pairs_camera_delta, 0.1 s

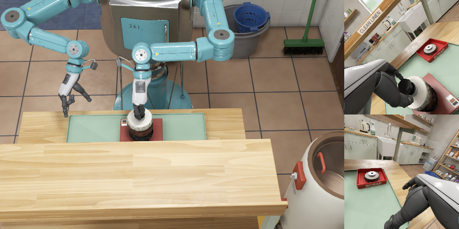R -365 -30 1760, 28 78 57, -74 55 -39, 66, tips 15 -8 124, 15 101 125, 6 43 74. L -121 -17 1688, -1 57 82, -2 -82 56, 32, tips 15 -14 124, 15 -79 126, 6 -44 74. Base. Camera 1572, 1 -57 -82

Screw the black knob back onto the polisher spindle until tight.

R: position x=+0 y=+0 z=+0 thumb thumb_x=+0 thumb_y=+0 thumb_z=+1 index index_x=+0 index_y=+0 index_z=+1 middle middle_x=+0 middle_y=+0 middle_z=+0 | L: position x=+0 y=+1 z=+0 rotation rx=+0.3 ry=-16.5 rz=-24.2 thumb thumb_x=+0 thumb_y=+0 thumb_z=+0 index index_x=+0 index_y=+0 index_z=+0 middle middle_x=+0 middle_y=+0 middle_z=-1 | base forward=+0 left=+0 turn_left=+0.0
